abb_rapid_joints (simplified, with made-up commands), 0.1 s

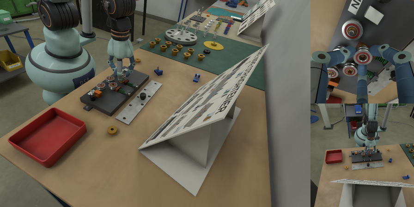R joints 9 1 129 2 40 -11, 320 -53 54, 0 0 -100, 100 0 0, 29, tips 0 -21 146, 20 11 147, -20 12 146. Torso joints 224. Base. Camera 650 -495 423, -26 68 -68, 88 45 12
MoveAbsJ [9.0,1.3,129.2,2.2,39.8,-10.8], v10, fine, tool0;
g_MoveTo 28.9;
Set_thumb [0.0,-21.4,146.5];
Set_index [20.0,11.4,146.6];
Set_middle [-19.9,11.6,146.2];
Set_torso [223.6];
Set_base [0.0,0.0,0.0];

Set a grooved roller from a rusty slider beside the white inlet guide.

MoveAbsJ [7.5,0.0,127.2,1.6,43.1,-8.8], v150, fine, tool0;
g_MoveTo 14.0;
Set_thumb [0.0,-11.1,142.2];
Set_index [7.2,3.6,140.7];
Set_middle [-8.7,5.2,141.0];
Set_base [-0.1,0.0,0.0];
